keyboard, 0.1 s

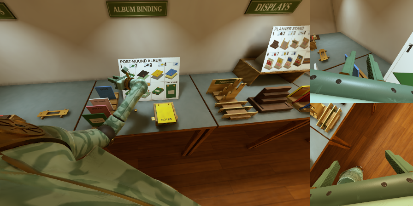R 504 169 -27, 27 90 34, 79 -1 -61, 110. L -258 373 525, -87 9 48, 48 20 85, 28. Base. Head 26 49. Camera 590, 0 75 66, 100 0 0

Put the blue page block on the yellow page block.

L> a5 f3 w2 q3 l3
